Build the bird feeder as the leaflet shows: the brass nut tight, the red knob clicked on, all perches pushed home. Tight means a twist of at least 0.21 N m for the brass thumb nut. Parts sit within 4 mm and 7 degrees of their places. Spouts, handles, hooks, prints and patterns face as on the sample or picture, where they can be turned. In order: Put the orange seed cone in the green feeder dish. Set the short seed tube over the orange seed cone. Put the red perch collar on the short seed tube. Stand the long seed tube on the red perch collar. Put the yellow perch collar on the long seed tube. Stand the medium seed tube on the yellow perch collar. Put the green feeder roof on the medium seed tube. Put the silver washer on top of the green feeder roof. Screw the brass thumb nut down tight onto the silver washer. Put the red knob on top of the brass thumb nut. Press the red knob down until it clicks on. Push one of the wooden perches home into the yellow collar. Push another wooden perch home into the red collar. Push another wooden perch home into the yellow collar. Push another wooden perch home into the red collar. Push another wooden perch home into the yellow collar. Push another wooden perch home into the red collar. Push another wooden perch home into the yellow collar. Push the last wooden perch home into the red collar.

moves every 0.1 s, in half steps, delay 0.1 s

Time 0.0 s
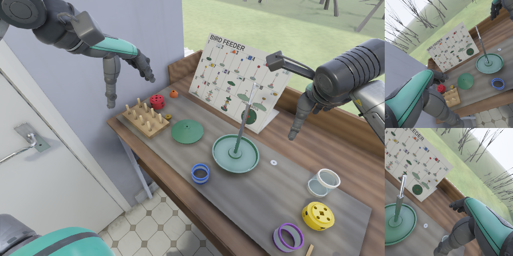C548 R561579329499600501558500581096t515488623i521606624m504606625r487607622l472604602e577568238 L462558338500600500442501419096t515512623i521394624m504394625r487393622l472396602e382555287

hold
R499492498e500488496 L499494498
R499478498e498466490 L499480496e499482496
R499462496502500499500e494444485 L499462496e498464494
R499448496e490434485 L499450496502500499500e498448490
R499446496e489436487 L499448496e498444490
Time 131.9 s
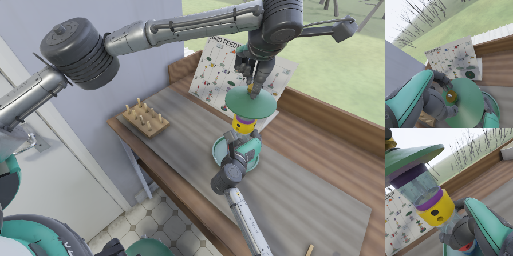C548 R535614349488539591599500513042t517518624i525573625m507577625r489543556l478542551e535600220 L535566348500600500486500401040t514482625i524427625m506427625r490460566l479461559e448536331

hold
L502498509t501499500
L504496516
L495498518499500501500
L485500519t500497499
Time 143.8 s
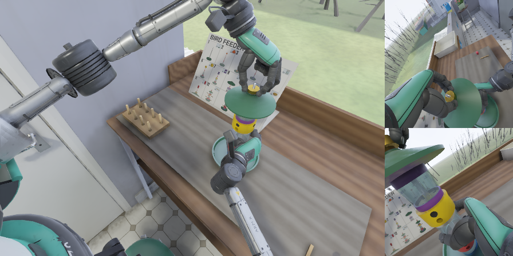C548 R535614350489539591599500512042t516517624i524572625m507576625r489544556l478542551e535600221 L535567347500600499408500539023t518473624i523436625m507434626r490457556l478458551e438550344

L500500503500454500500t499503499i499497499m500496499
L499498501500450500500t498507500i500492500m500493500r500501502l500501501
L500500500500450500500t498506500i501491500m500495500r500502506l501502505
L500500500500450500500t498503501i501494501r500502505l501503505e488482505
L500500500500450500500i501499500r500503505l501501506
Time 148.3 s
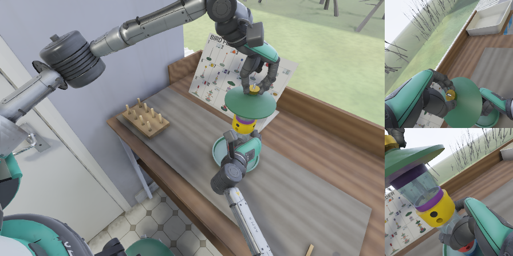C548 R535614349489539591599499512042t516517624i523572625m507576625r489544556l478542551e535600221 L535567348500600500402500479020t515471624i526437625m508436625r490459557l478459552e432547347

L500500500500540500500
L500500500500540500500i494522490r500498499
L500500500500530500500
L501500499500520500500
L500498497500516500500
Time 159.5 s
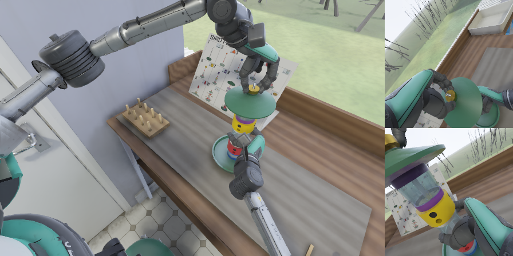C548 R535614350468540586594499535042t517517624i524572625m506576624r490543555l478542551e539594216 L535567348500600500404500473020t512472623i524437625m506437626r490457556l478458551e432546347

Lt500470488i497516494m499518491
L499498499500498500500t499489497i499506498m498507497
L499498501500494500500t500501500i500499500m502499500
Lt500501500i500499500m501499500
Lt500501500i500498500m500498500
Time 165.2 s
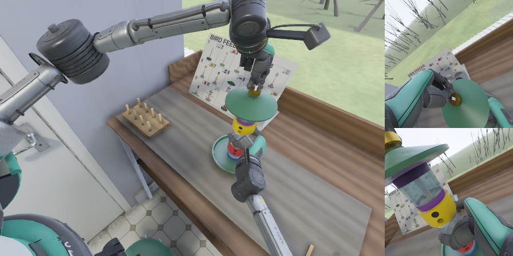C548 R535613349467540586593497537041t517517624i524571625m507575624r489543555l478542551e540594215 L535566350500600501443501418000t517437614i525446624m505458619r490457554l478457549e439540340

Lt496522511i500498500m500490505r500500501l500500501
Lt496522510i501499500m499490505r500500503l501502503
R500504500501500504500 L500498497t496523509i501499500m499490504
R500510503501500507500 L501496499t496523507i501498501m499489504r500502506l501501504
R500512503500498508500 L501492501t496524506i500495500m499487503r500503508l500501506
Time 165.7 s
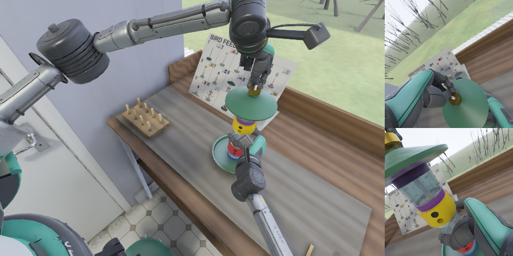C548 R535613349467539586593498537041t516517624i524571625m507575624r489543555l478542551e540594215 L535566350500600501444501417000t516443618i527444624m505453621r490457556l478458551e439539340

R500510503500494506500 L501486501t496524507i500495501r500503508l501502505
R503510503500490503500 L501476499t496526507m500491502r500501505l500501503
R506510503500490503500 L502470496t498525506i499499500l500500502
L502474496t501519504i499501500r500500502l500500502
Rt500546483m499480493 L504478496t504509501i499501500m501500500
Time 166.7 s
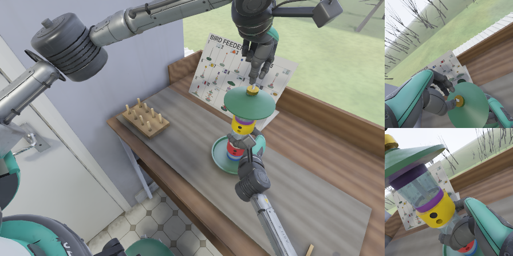C548 R534614349462540583591499542041t516516624i524571625m507575624r489543555l478542551e541592215 L535559350500600500443500418013t514468625i525441625m505441625r490460566l479460559e440537338

Lt501498500m501501500
R504508502501498504500 L504500502
L506502503
hold
hold
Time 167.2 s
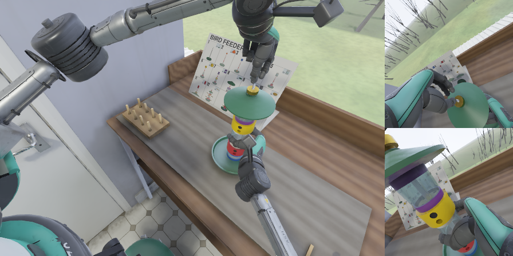C548 R534614349461539583591499542041t516516624i524571625m507575624r489543555l478542551e541592215 L535559350500600500443500418009t515465625i524441625m507442625r490460566l479461560e440536338

hold
R506508500501494504500 Lt500504500i499497501m500496500
R506510500503490506500 Lt500509500i499491501m500491500
R504510502501488504500 Lt500514500i500486500m500486500
R504510502501488504500 Lt500513500i500488500m500488500
R503510503500488506500t499546483
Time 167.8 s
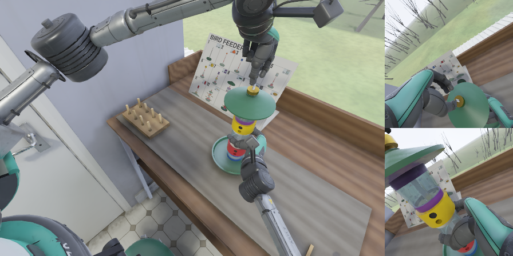C548 R534614349458539582589499546042t516516624i524571625m507575624r489543555l478542551e541591215 L535559350500600500443500418029t515475625i524431625m507431625r490460566l479461560e440537338

R503510503500486506500 Li500497500
R501510504501486504500
R501510504501486504500
R501510507501486504500
R500510506503484506500
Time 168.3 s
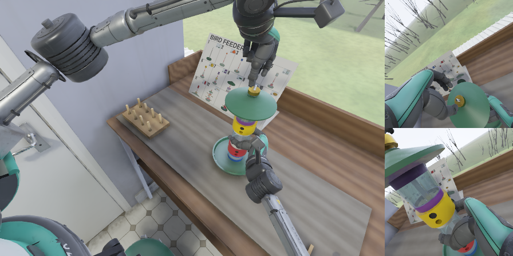C548 R534614348452540578585500552042t516516624i524571625m507575624r490543555l478542551e543588214 L535559349500600500443500418040t515481625i524426625m507426625r490460566l479461560e440537338

R500510506500484506500
R497510506500484506500t498546482
R497510506
hold
hold
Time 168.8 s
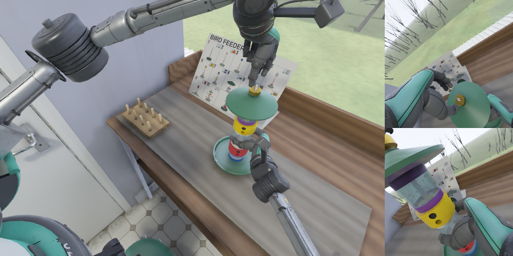C548 R535614348447539575582500557042t516516624i524571625m507575624r490543555l478542551e544583215 L536559350500600500443500418040t515481625i524426625m507426625r490460566l479461560e440537338

hold
hold
L501502504
hold
Rt497546482
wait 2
L501508499
L502514490
L503524489497500500500
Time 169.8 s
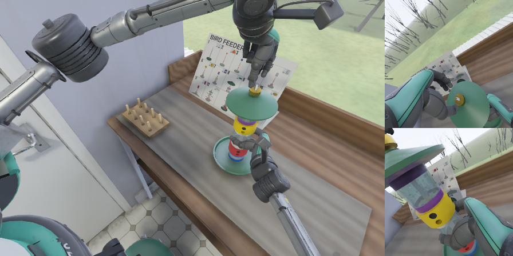C548 R535614348447539575582500558042t516516624i524571625m507575624r490543555l478542551e544583215 L535560349500600500443500418040t515481625i524426625m507426625r490460566l479461560e440537338

L503532492
L500532497
L500524500
L503514503
L501506504
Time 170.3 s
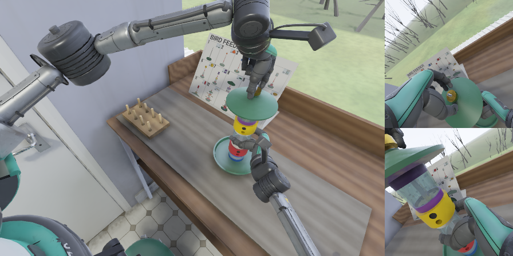C548 R535614348447539575582500558042t516516624i524571625m507575624r490543555l478542551e544583215 L536566347500600499443500418040t515481625i524426625m507426625r490460566l479461560e440540340

L501502504
hold
hold
L501500501501502501500t500493500i500505500m500505500
Rt496546482m499480493 L501500501501504501500
L503502503500506500500t500493500i500505500m500505500
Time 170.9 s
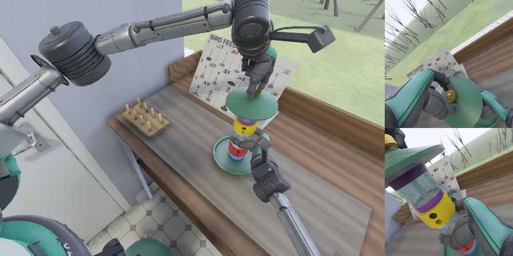C548 R535614348447539575582500558042t516516624i524571625m507575624r490543555l478542551e544583215 L536567347500600500442500418035t515478625i524428625m507428625r490460566l479461560e440540340

R494510505501494504500 L501502504500508500500t500494500i500505500m500505500
L501502504500512500500t500499500i500505500m500505500
L501500504500518500500i500505500m500505500
L501502504500528500500t500500499i500506500m499500500e482502513
L500502503499538501500t500488497i499504499m500504498r500500499
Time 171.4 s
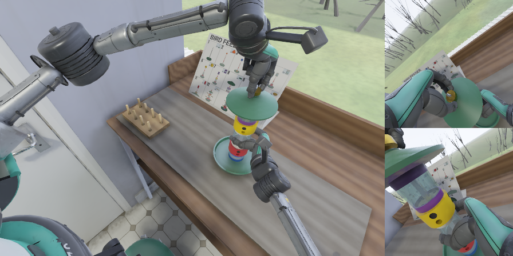C548 R535614348447539575581500558042t515516624i524571625m507575624r490543555l478542551e544583215 L536566347500600500433500426026t515475625i524435626m507435626r490460566l479461560e438541341

L500502503497540500500t502471490i498512496m499511495r500500497l500500498
L500500503499540499500t505458481i497520492m499519491l501500497
L501500504499540499500t504461482r500500497
L503500503500540500500t503460481i497521491m500518491r500500497l501499497
L503500503500540500500t502458478i496523490m500519490r500500497
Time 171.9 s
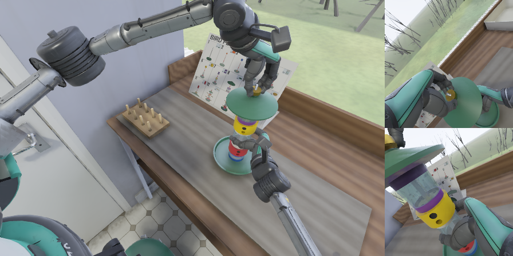C548 R535614348447539575581500558042t515516624i524571625m507575624r490543555l478542551e545583215 L536567347500600500411500454020t519471624i524436626m505437624r490460563l479461557e434544345

L503500503500540500500m501518491r500500497l501500498
L503500503499542499500t498458479m501517492r500500497l500500498
L503500503499542499500l500500498
L503500497500542500500t493458478r500499497l500500498e501504499
L503500497499540501500
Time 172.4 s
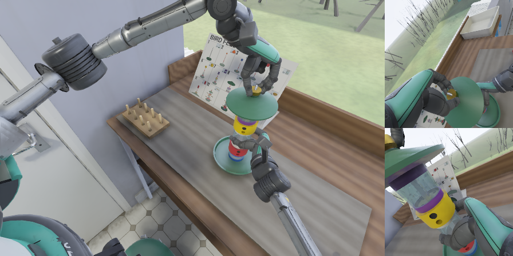C548 R535614348446539575581500558042t515516624i524571625m507575624r490543555l478542551e545583215 L536567348500600500401500489018t526470624i522434625m506440624r490460559l479460553e433548347

L502500496499532501500t488459479i498525490m500514493l500499498
R501500501500500500500 L501500501500492500500
Lt484459479m500512494r499499499
hold
hold
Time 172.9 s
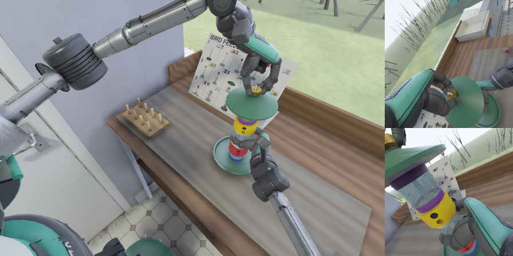C548 R535614348448540575582500557042t515516624i524571625m507575624r489544556l478542551e545583215 L536567348500600500400500495018t526470624i524434626m506440624r490459557l478459551e433548347

Lt486459478i496524490m500514493r500498499l500499499
Rt497534491i498486497m499486496
R501500499500502500500t498510498i500496499m500496499r500500501
R503498497500504500500t500499500i500501500m500501500r500500501
R504496496500506500500t500499500i500501500m500501500r500500499
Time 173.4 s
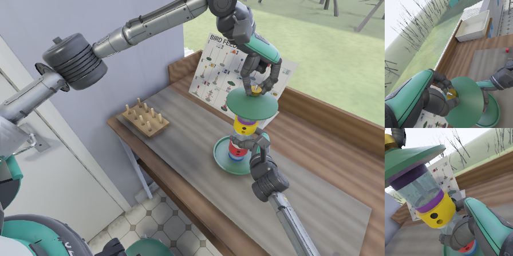C548 R535614348449540576583500556044t515515624i524572625m507576624r489544556l478542551e544583215 L536567348500600500400500494018t524470624i524434626m506439624r490457556l478458550e433548347

R504494496500506500500t500499500i500501500m500501500r500500499
R506494495500506500500t500499500i500502500m500501500r500500499
Rt500495500i500507500m500505500r500499502l500500501
R503496494t500491500i499514500m499513500r500497503l501498503
R503498494t500486499i499518499m499518500r500498507l501498505
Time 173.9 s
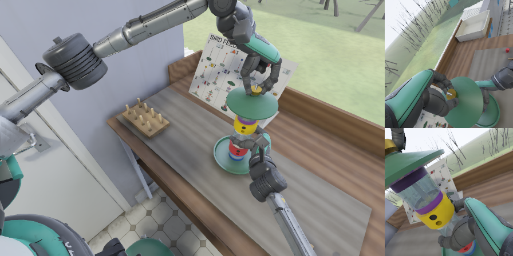C548 R536613348452541578585500552054t515510624i524578625m508580625r490543557l478542552e544585214 L536567348500600500400500494019t523470624i524434626m506438624r490457556l478458550e433548347

R506500489t500491500i500512500m499511500r500500505l501499503
R509504481t500497500m500503500r500500503l500500502
R516506464m500498500r500500502l500500502
R524506449r500500502
R533506432r500500502
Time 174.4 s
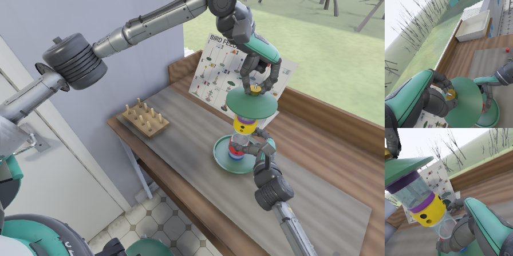C548 R539613342452541578585500552077t515501624i524593626m507593625r490541563l478540557e544585209 L536567348500600500400500494020t519470624i524435625m506437625r490457556l478458550e433548347

R537506425500500500500r500500502l501500502 Lt492459478i497522491
R537502425
R531500433
R523500452r500499501l500500501 Lt495459479i496521492m499519491
R513502469
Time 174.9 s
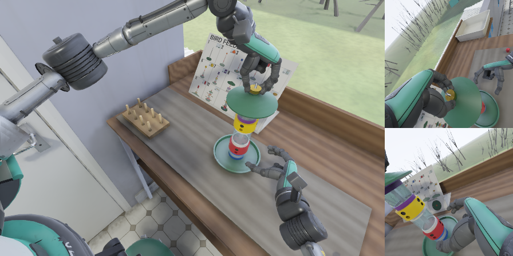C548 R547614324453541578585500552077t515501624i524593626m507592625r490541565l479540559e544580192 L536567348500600500400500494020t513470624i525436625m506435625r490457556l478458550e433548347

R506500486
Lt498460480m501521490
hold
hold
Lt503460480m497520491
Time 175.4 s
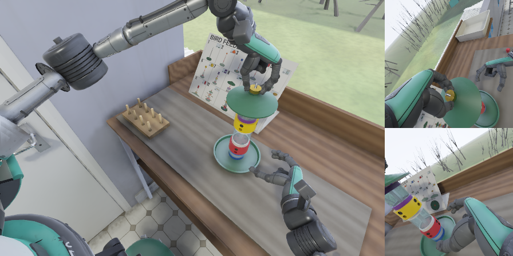C548 R549614321452541578585500552077t515501624i524593626m507592625r490540566l478539559e544578189 L536567348500600500400500494020t507470623i524437625m509434625r490457556l478458550e433548347

L499500499
Lt518478489i497515494m497513494
Lt517485494m498514494
Lt518485493m499515493
Lt519481491i500507498m502517492
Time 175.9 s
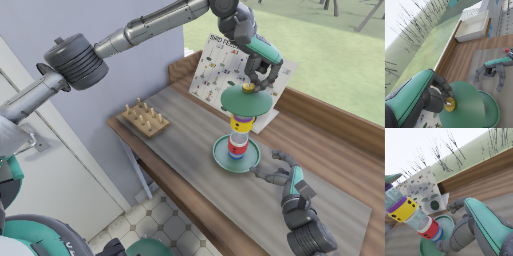C548 R549614321452541578585500552077t515501624i524593626m507592625r490540566l478539559e544578189 L536567348500600500400500495000t499446614i520455619m502444623r490457556l478458550e433548346

Lt520479489i500507498
Lt519478488m503518490
Lt518479489m501520490
Lt516486493i499500500m500517492r500499498l500499499
Lt514494498i499497502m498513495l500499498
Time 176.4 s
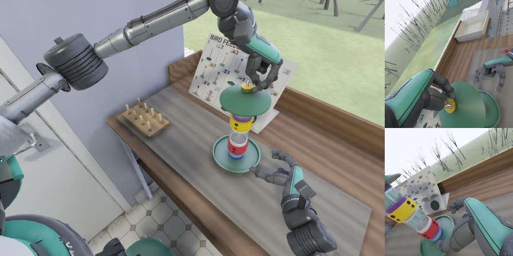C548 R549614321452541578585500552077t515501624i524593626m507592625r490540566l478539559e544578189 L536567348500600500400500495000t502443614i522459619m507444624r490457556l478458550e433548346

Lt514502502i500494504m499509498r500499498
Lt515507504i500494503m502505499r500499498l500499498
Lt513509505i501495502m500503499r499499499l500499500
Lt512492498i499505498m499512494r500501502l501501503
Lt511478487i497514493m498521487r500501503
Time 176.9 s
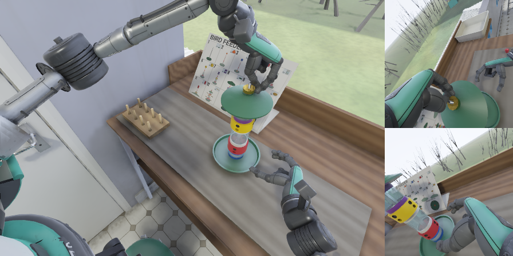C548 R549614321452541578585500552077t515501624i524593626m507592625r490540566l478539559e544578189 L536567348500600500400500495000t509449617i523450623m507443627r490456553l477457548e433548346

Lt510474483i496516491m498523485
Lt510475484
Li498509494m498525484
Lt509478486i498507496r500500499
Rt500503500m500499500 Lt509478486
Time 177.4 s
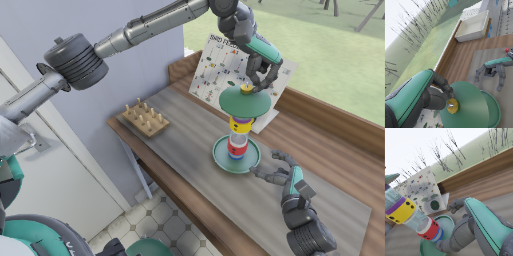C548 R549614321452541578585500552077t515501624i524593626m507592625r490540566l478539559e544578189 L536567348500600500400500495000t511443616i521458620m506441628r490457556l478458551e433548346

R493496495499498496500t500508500i500494500m500493500 L496500501500496500500t508486492i500502499m499521487r500500501
R482490489496494493500t500513500i500489500m500488500 L494500500500492500500t505511504i502486504m500504495r500500503l501502504
R464476479494488487500t500513500i500489500m500488500 L496498498500486500500t504535508i503477504m501488497r500502508l501502507
R445464466490482480500t500505500i500489500m500494500e504438475 L496498498500480500500t503540509i502471504m501484498r500502505l500501504
R437460449486478475500t500503500i500495500m500495500e499422463 L493498498500478500500t503541508i501477502m500485500r500501503l500500502
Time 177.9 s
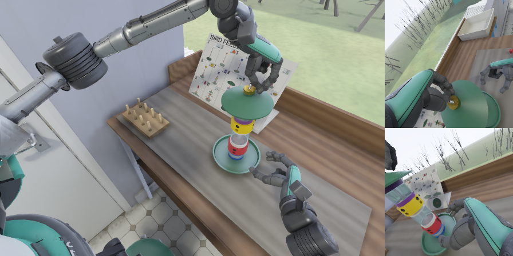C548 R544612318451547574582496557052t515514624i524582626m507580625r490540566l478539559e544575187 L536566348501600500401501488000t513452619i524441624m506436625r490459561l479460556e433547347

R438462435483476472500t500503500i500496500 L493504498500478503500t503535504i500487501r500500502l500500502
R455472427482474471500t500499500i500499500m499500500 L493494501501482501500t504528501l500500502
R477484424483474472500t501512499i499492499m500495499r500500499l501500499 L491486502501486501500t503524500i500499500r500500502
R496494425484476474500t500502500i500499500m500499500r500500501l501500500 L487480506500490500500t502517499r500500502l500500501
R513504431486476475500t501514498i499493499m500493499r500500499l501500499 L475480512503490500500t500509499
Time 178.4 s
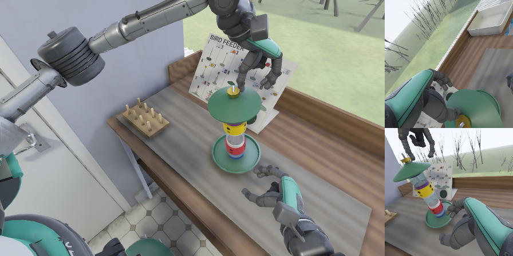C548 R533605299452569555566487574040t516519624i523574625m506576625r490540565l479539559e540558174 L535564348499600501404500473053t517492624i524423625m506424626r490459564l478460558e432545346

R527512435486476475500t499496501i500503501m500501501r500500501l500500501 L462486515504492502500t499504500r500501501
R544520435484474474500i500503500 L444506524507490505500t499501500l501501501
R562528438484472471500t499493501 L425530533508486506500t499498501e433504531
R576534444483472469500 L415552540510484508500t498497500
R583538449482472468500 L413556541510484508500t498494501
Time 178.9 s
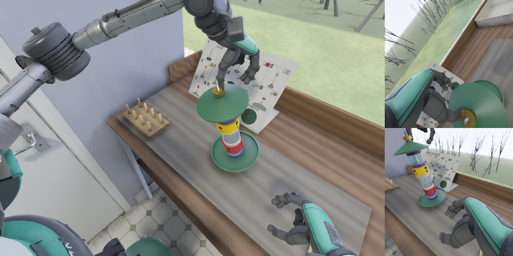C548 R545611282461585535544484588043t515518625i523576625m506576625r490540566l479539560e533561163 L521565354496600506407499463055t516493624i524423625m506424626r490460566l479461560e423544351

R586540454482472468500 L415558540511484506500t499491500
R590542459482472468500 L416560539511484506500
R592542465482472468500 L418558537510484508500t500495500
R592542467483472467500 L418558537510484508500
R585542471483474469500 L418560537510486508500
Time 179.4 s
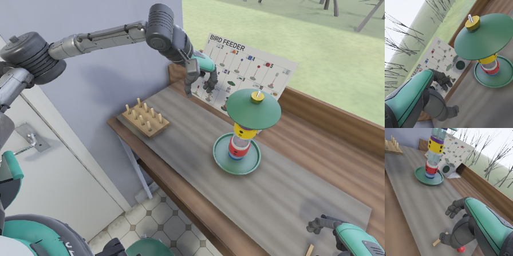C548 R569622270481597513517490598044t515518624i524576625m506576625r490540566l479539560e537560167 L499581365489598515414498449045t515484624i524423625m506424626r490460566l479461560e402550357

R578538475484476471500 L419562536510486508500e431518498
R559528481488482478500 L419560536510484508500e431514495
R537518488492490485500 L419558536510484508500
R519508494495494491500 L418560537511484509500
R509502498 L418560537512484508500
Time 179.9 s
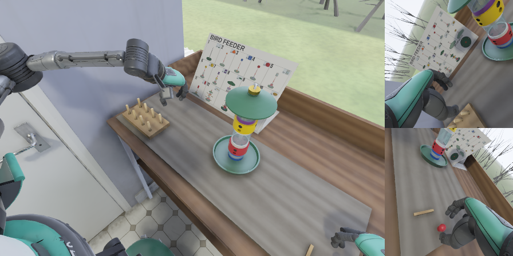C548 R585630264498600501500499600044t515518624i524576625m506576625r490540566l479539560e541559175 L477597375481596522422498438045t515483625i524423625m506424626r490460566l479461560e383556357

L422556536511484506500
L429550532508486506500
L445540526507490505500
L464526517506494503500
L483512508
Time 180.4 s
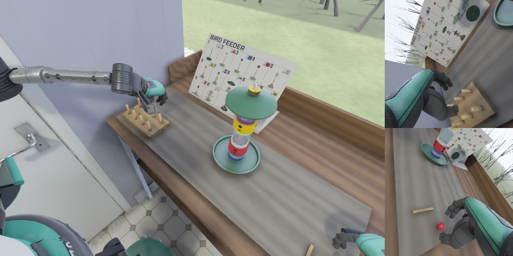C548 R586630264500600500499500600044t515518624i524576625m506576625r490540566l479539560e541559176 L458610383473593527430500429045t515483625i524423625m506424626r490460566l479461560e369561353

L494504503
hold
L500500500
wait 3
L499498496
hold
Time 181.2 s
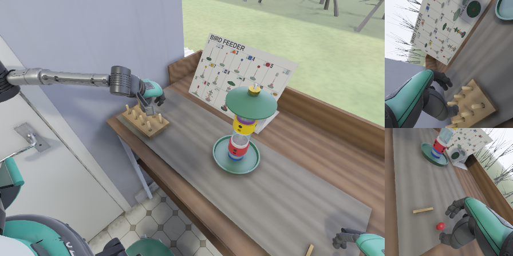C548 R586630264500600500499500600044t515518624i524576625m506576625r490540566l479539560e541559176 L457611384473592527430500428045t515483625i524423625m506424626r490460566l479461560e367561352

L499498499500498500500
hold
hold
R500508500t500504500i500497500m500497500
R500518500t500506500i500495500m500495500
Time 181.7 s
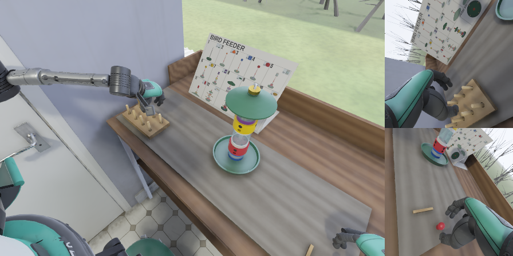C548 R586631264500600500499500600044t515518624i524576625m506576625r490540566l479539560e541559176 L457611383472592527431500428045t515483625i524423625m506424626r490460566l479461560e367561352

R500530500501500501500t500506500m500495500
R501534501t500505500i500495500m500495500
R501528501t500504500i500495500m500495500
R500518500t500504500i500495500m500495500
Rt500504500i500495500m500494500
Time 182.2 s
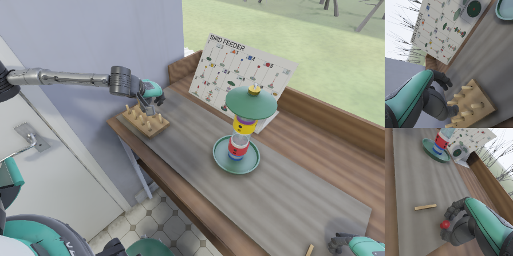C548 R586638264499600501499499600028t515525624i523569625m506568626r490540566l479539560e542560178 L457611383472592527431500428045t515483625i524423625m506424626r490460566l479461560e367561352

Rt500505500i500495500m500494500
Rt500505500i500495500m500494500
R500500500t500504500i500495500m500494500
Rt500505500i500495500m500494500
Rt500500499i500495500m500499500
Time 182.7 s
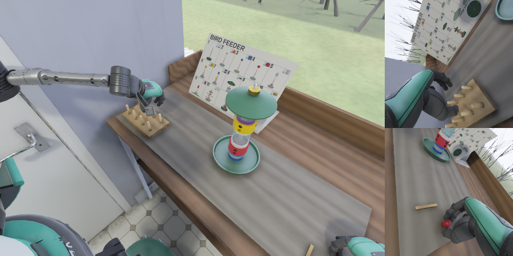C548 R586638264499600501499499600015t515531625i524562625m506560626r490540566l479539560e542560178 L457611383472592527431500428045t515483625i524423625m506424626r490460566l479461560e367561352

Rt500504499i500498500m500497499
Rt501512496i499496498m500494497r500500498l500500498
Rt502520494i499493497m499491496r500500497
Rt501516495i499494497m499493496l501500497
Rt501514496r500500497
